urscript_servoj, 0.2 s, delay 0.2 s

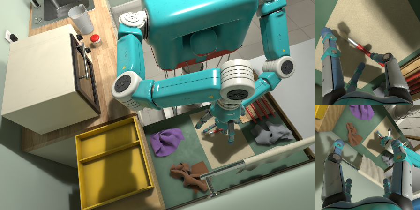R joints 91 32 -51 81 91 -113 -22, 476 -88 1208, 0 0 -100, 0 100 0, 126, tips 0 -73 123, 72 0 123, 0 72 123, -72 0 123. L joints 48 12 -69 81 48 -86 71, 377 24 799, 0 1 -100, -100 4 0, 21, tips 0 17 123, 90 0 114, 0 -17 123, -90 0 114. Torso joints 539. Base. Camera 670 -264 1773, -48 0 -88, 25 96 -14
servoj([1.5805, 0.5532, -0.8947, 1.4098, 1.5910, -1.9640, -0.3804]) # right
rq_move(0) # right
set_thumb([0.000, -0.073, 0.123]) # right
set_index([0.072, 0.000, 0.123]) # right
set_middle([0.000, 0.072, 0.123]) # right
set_ring([-0.072, 0.000, 0.123]) # right
servoj([0.8332, 0.2140, -1.2019, 1.4107, 0.8381, -1.5049, 1.2314]) # left
rq_move(213) # left
set_thumb([0.000, 0.017, 0.123]) # left
set_index([0.090, 0.000, 0.114]) # left
set_middle([0.000, -0.017, 0.123]) # left
set_ring([-0.090, 0.000, 0.114]) # left
set_torso([0.539])
set_base([0.000, 0.000, 0.0000])

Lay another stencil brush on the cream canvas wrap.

servoj([0.8308, 0.3014, -1.2342, 1.5217, 0.8584, -1.4991, 1.0834]) # left
rq_move(210) # left
set_thumb([0.000, 0.018, 0.123]) # left
set_index([0.094, 0.000, 0.110]) # left
set_middle([0.000, -0.018, 0.123]) # left
set_ring([-0.094, 0.000, 0.110]) # left
set_base([0.000, 0.000, 0.0006])
